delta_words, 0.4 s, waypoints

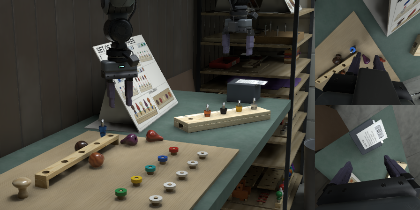R 307 237 1874, 0 100 0, 75 0 -66, 94. L -110 320 1371, 1 100 0, 94 -1 35, 40. Base. Camera 439, 0 23 97, 100 1 0

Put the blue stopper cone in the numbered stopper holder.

R right 0 L left 48 down 14 near 29 ccw 3 B500500500
